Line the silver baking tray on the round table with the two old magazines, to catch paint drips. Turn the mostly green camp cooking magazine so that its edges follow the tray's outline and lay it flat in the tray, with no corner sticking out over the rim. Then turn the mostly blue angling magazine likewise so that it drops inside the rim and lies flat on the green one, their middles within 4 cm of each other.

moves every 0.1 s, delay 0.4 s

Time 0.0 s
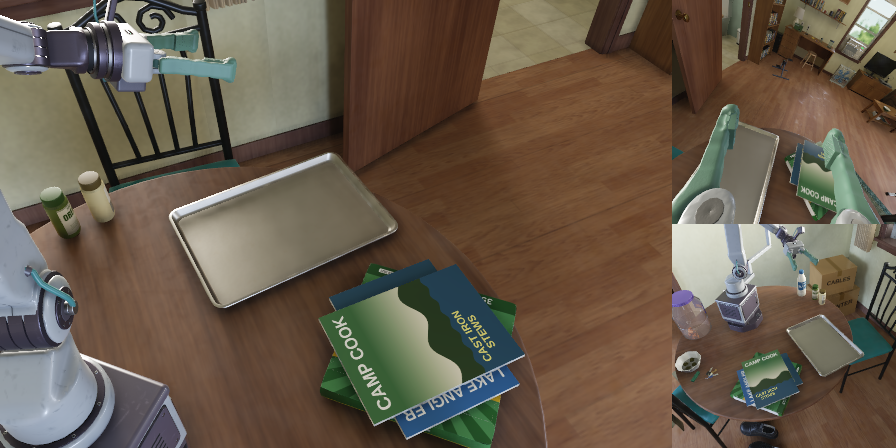C548 R456604422581534548555487417100

hold
R502507498497501500500
R506518496493502501493
R509529493489503501500
R512538490485504501495
R514544487482504501500
R515545486482504502495
R514544485482505502500
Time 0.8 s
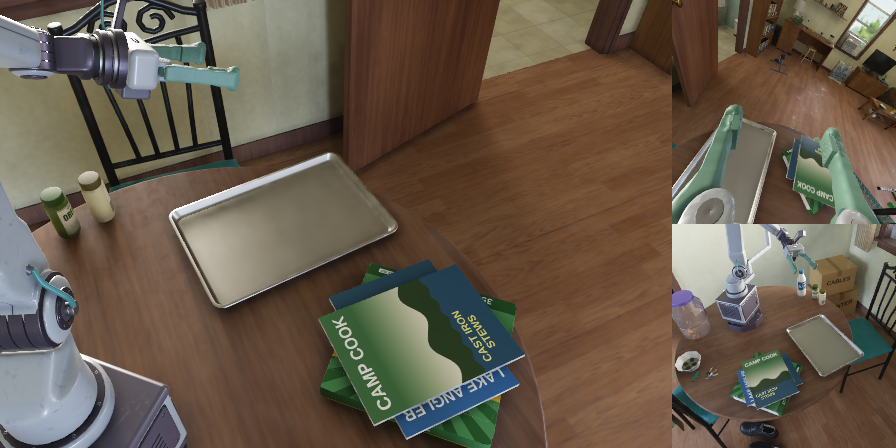C548 R458609420581538544553482417093

R514544483481505502495
R515543481481505502500
R515542481482504502494
R514542480482504503500
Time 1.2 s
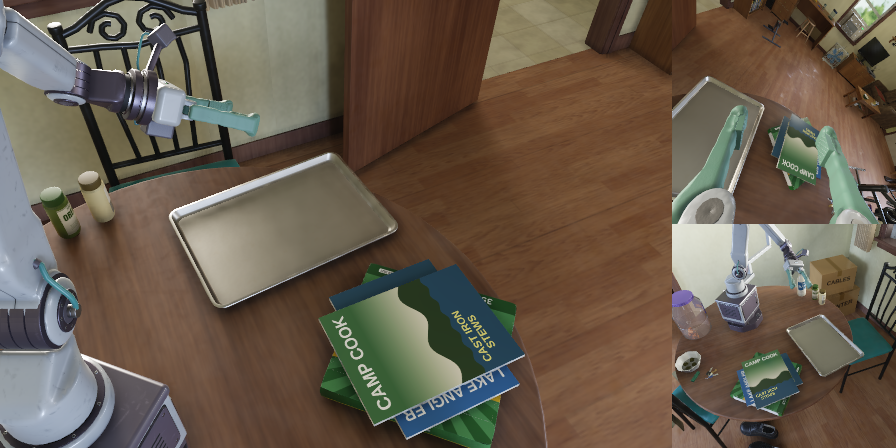C548 R464628415583549528549462421083

R513542479481505503494
R513541478481504503500
R513541477482504503493
R513541476482504503500
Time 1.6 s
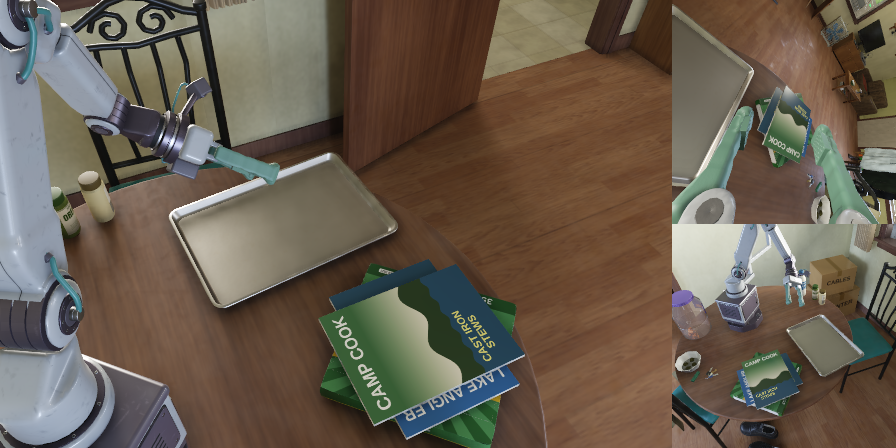C548 R470647407582556507545442432072

R512541476482503503491
R512541478482503504500
R511541479482503504494
R511541482484502502500
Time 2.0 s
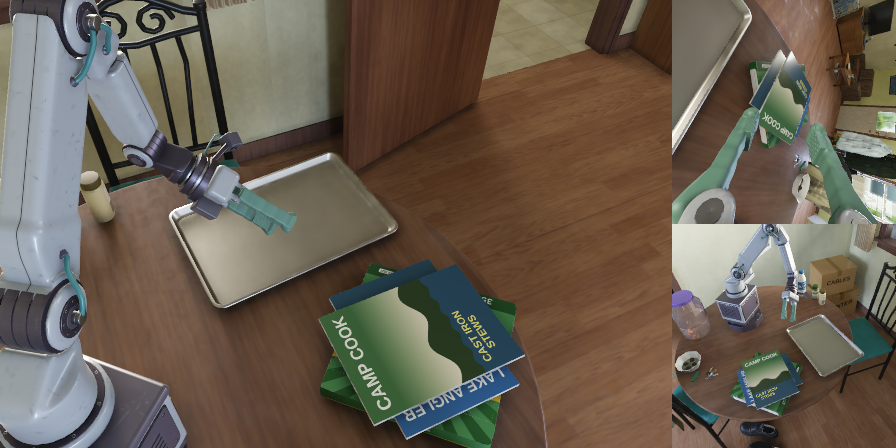C548 R476665397579559485544427448059

R511539486488502500500
R509533490492501499500
R506524495496500498500
R504513498498500498500
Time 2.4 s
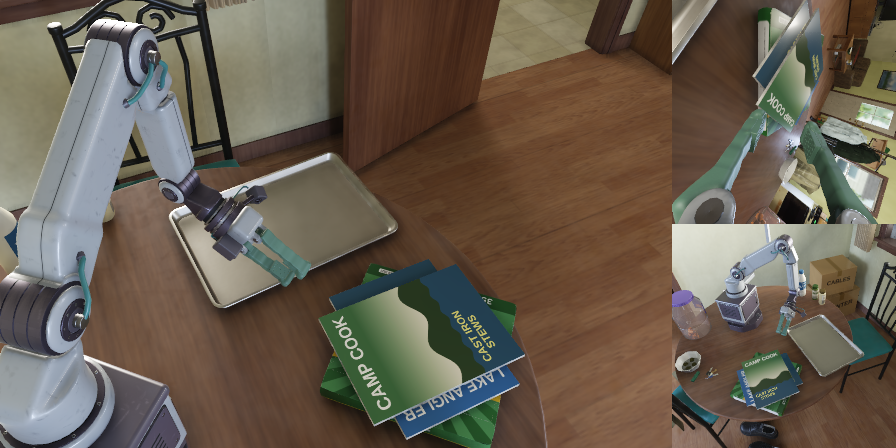C548 R481683388575556465546418467044

R502505499
R500501500
hold
hold
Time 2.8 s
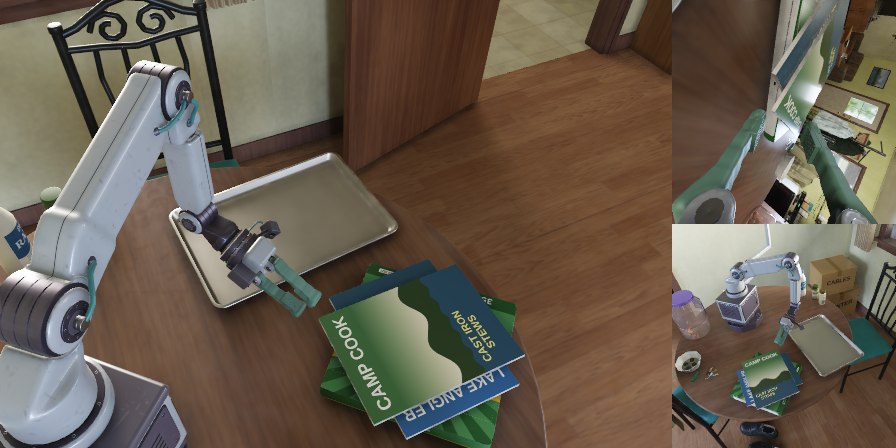C548 R485696384576550458544413476044

R504503499
R510508497
R516511494
R520511491
R520509491
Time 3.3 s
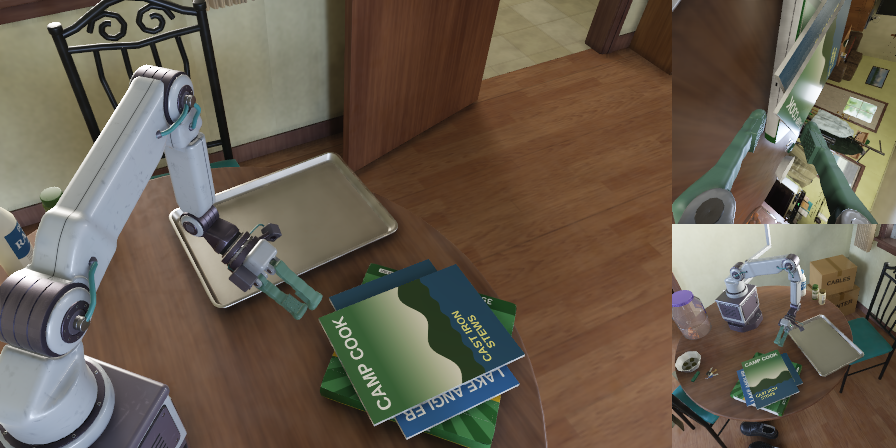C548 R485697384576550458544413476044

R516505492500499500484
R510499495
R504493498
R501493500
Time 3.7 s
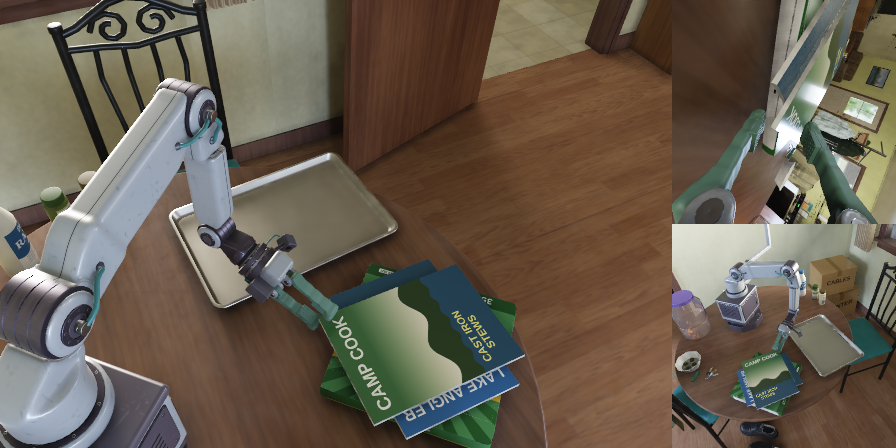C548 R493702381576550458543413476044

R500496500
hold
R499500500500501500472
hold
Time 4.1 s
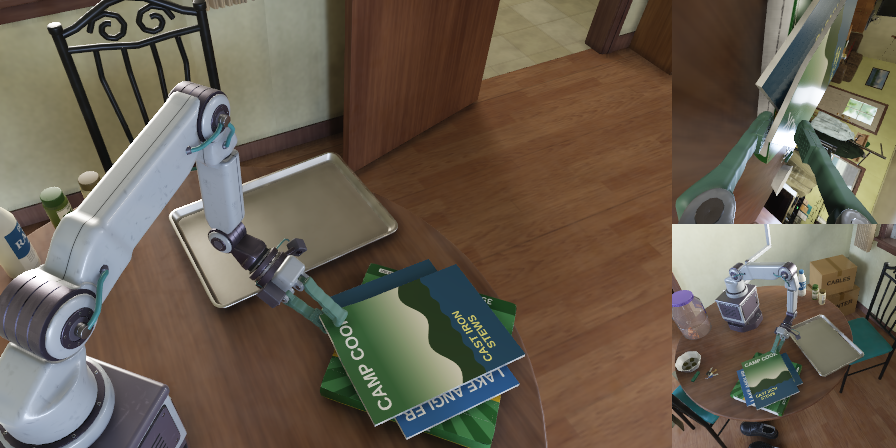C548 R496701379576550458544413476028

hold
hold
hold
hold
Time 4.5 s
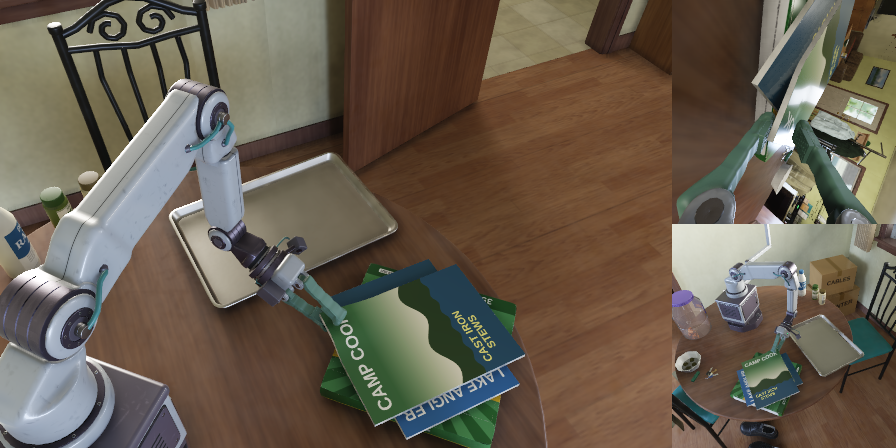C548 R496700379576550458543413476016

R502487500501499502500
R504471499
R506461497501500502500
R508456496
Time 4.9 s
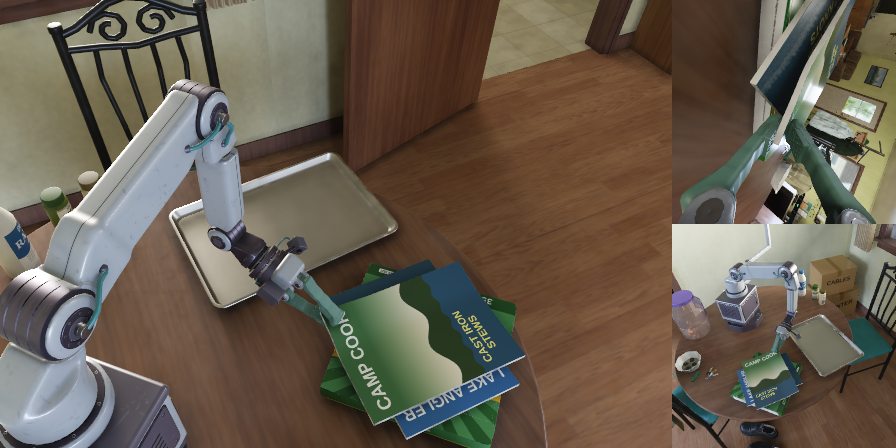C548 R496700379576549457542413476007

R510452496501501500500
R512450495501500500500
R514449494500500501500
R516449494
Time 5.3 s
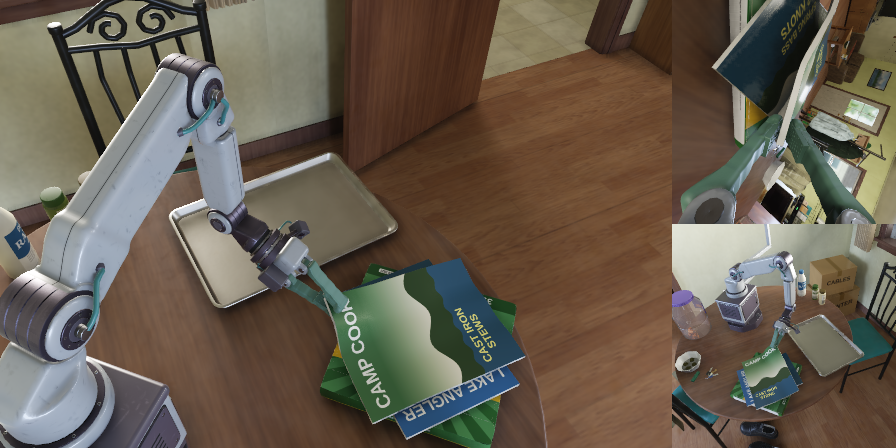C548 R498687378575552459546414475006

R517450494500500500500
R517450496
R517450499501498499500
R516452502500498500500
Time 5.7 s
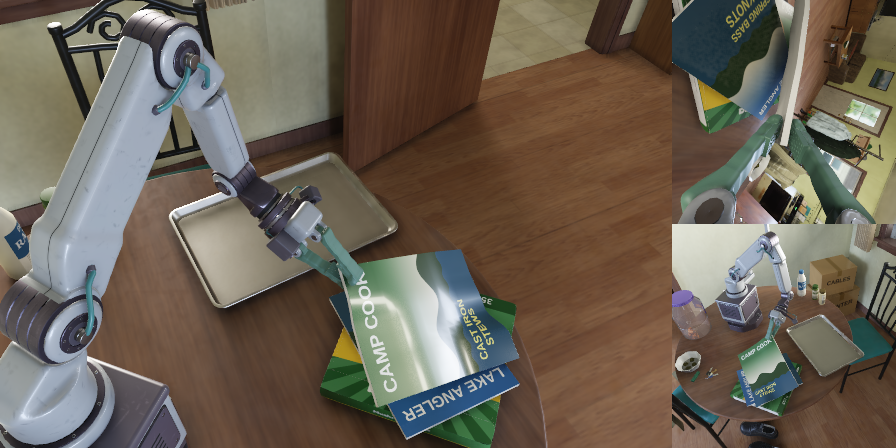C548 R503665375573554459548416474006

R512457507500498500500
R507464513501497500500
R499474521501497501500
R490484530501497502500
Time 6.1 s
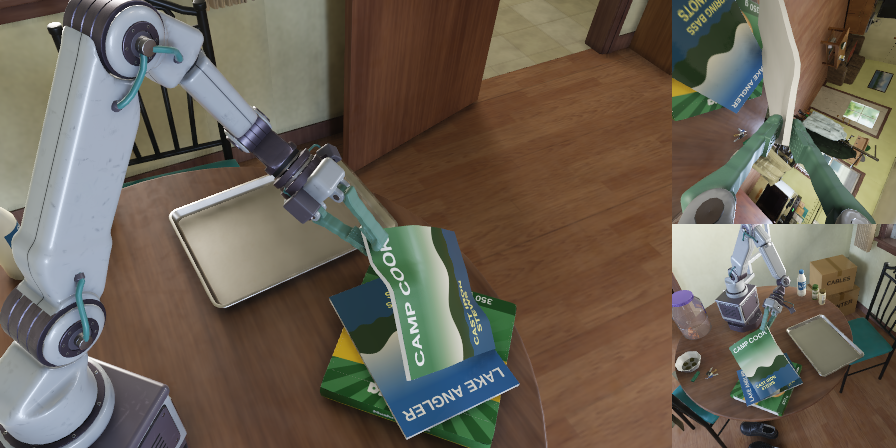C548 R510644373573556461549417474006

R483493538501496502500
R478500542501495502500
R475504545502495502500
R474505546502496503500
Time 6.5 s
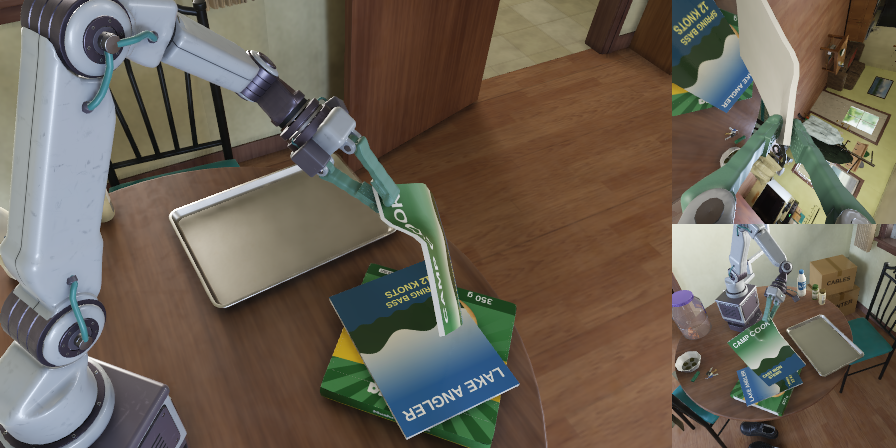C548 R512630380573559464553419474006

R474505546502496503500
R474505546502495503500
R475505543502495503500
R477505540501496503500
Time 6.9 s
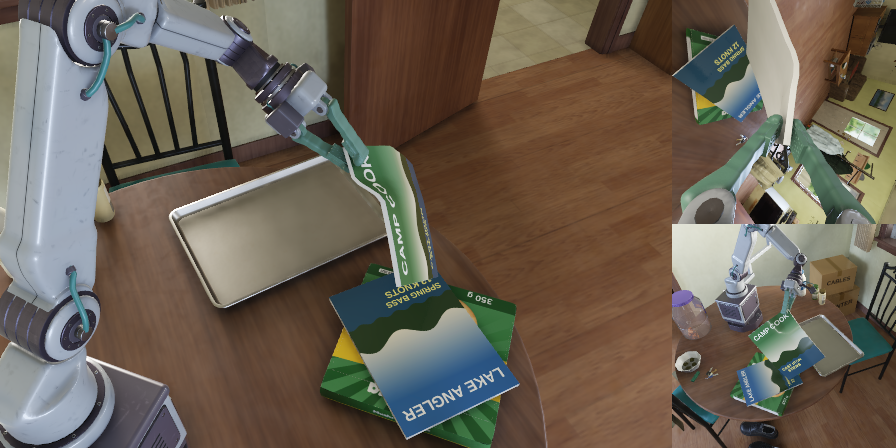C548 R502630399572563470558422476006

R480504536501497502500
R483503530501497501500
R490501518501498501500
R497500506501499500500
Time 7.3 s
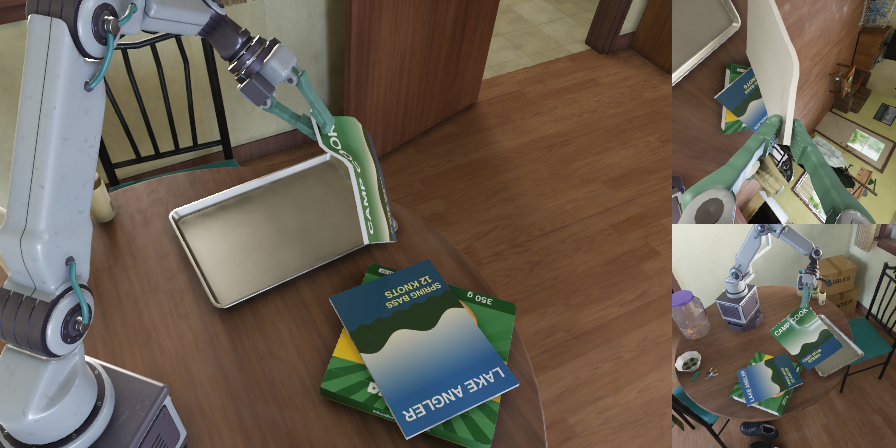C548 R491633419570568476564426478006

hold
hold
hold
hold
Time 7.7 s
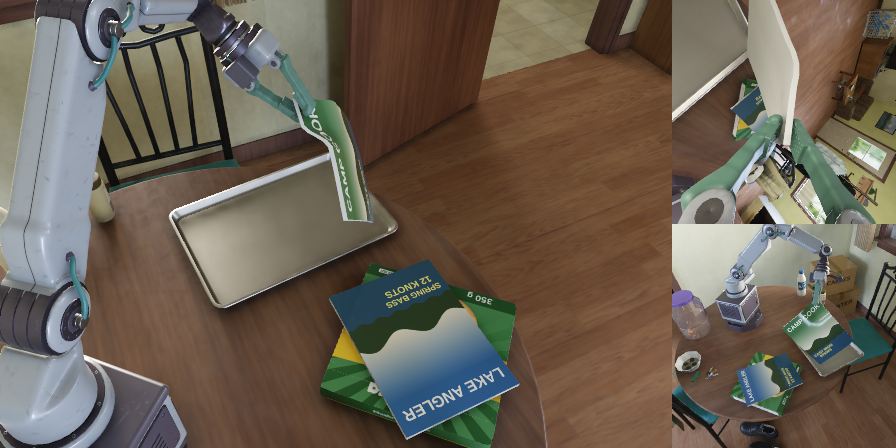C548 R485634429568570479567429480006

R494509502
R487520504
R479527506500500499500
R472529508
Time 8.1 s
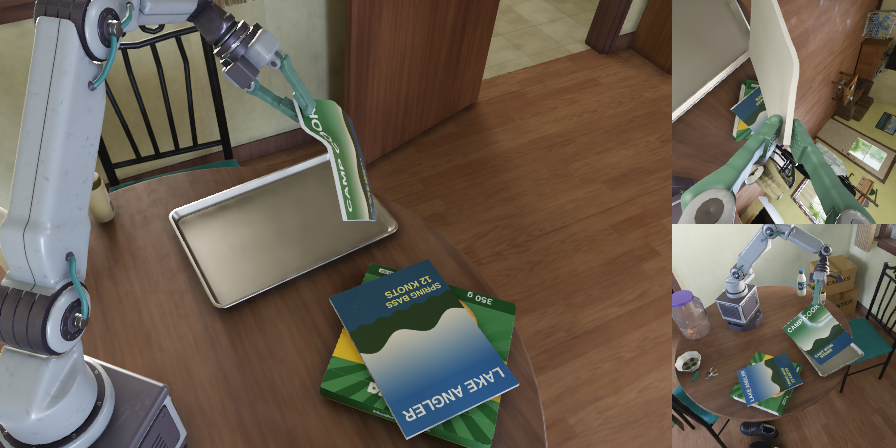C548 R485634429568570479567428480006

R467529510
R463529512
R463530512
R464531511
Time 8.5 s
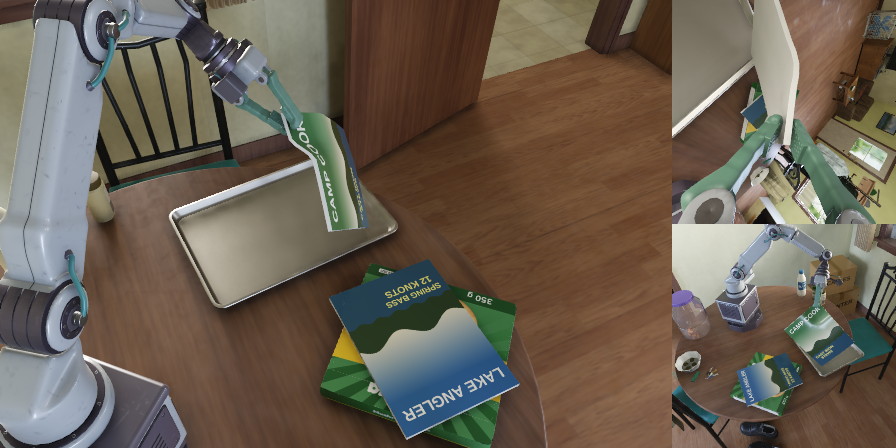C548 R478643431569569479566428480006

R467533510
R470535510
R472538510
R474540509
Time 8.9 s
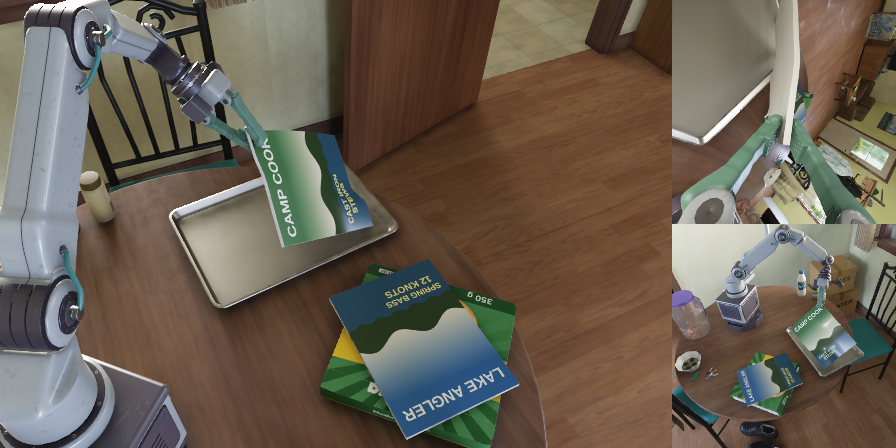C548 R463656437569569479566428480006

R477541508
R480541507
R484540506
R487537505
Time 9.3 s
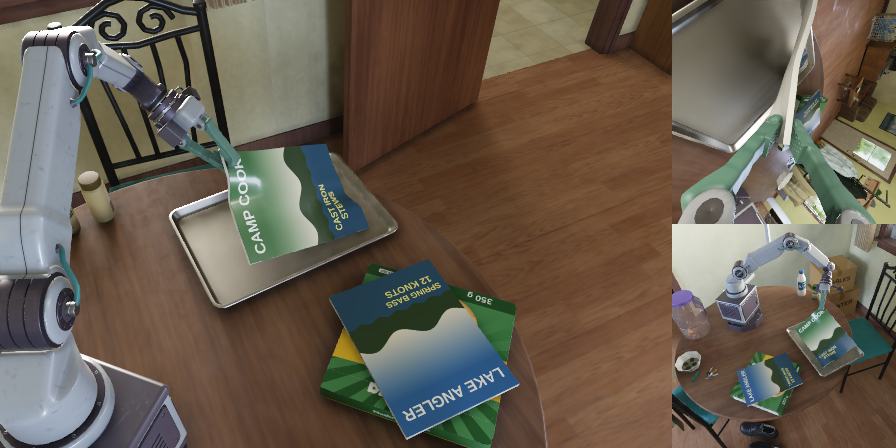C548 R451670441569569479566428480006

R490533504
R492529504
R494522503
R497515501
